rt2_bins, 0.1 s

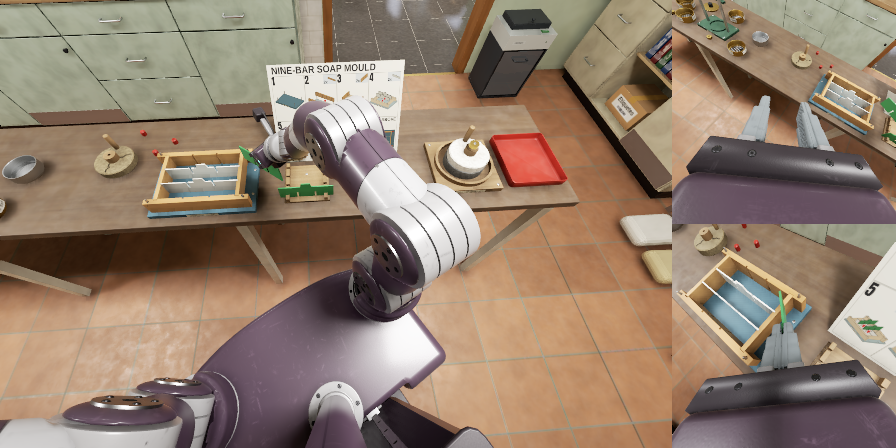R 573 -151 163, 72 23 -66, 30 -95 -1, 3. L 436 404 390, 82 -6 -57, -8 -100 -1, 39. Base. Camera -6 -35 762, 39 -26 -88, -56 -83 0

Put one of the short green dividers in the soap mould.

0 139 143 129 129 127 108 255 128 128 128 128 128 128 148 128 128 128
